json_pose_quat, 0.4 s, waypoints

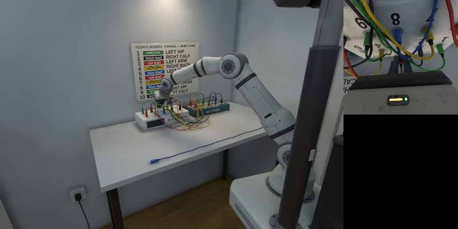R 715 385 111, 63 15 -76, -23 97 0, 12. Base. Camera -399 573 427, 92 -22 -32, -24 -97 -4
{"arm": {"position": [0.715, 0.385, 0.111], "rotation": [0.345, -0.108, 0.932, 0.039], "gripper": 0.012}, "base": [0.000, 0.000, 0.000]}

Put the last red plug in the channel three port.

{"arm": {"position": [0.714, 0.385, 0.099], "gripper": 0.000}, "base": [0.000, 0.000, -0.001]}
